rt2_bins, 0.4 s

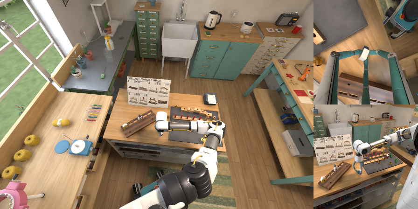R 455 -244 33, 1 0 -100, -3 100 0, 21, tips 0 -21 200, 12 8 200, -13 8 200. Base. Camera 53 -25 1175, 51 -23 -83, -40 -91 1

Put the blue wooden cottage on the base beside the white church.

0 129 128 128 128 128 128 251 128 131 128 126 125 127 131 124 127 128 128 128
